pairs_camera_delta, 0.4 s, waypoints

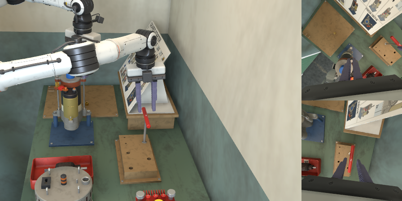R -15 26 1370, 2 88 48, 99 -9 13, 39. L -254 -100 1433, -7 88 47, 86 29 -41, 9. Base. Camera 846, 7 -88 -47

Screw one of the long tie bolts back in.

R: position x=+0 y=+0 z=+0 | L: position x=+1 y=+0 z=+0 rotation rx=-3.8 ry=+47.3 rz=+25.2 grip=-9 | base forward=+0 left=+0 turn_left=+0.0
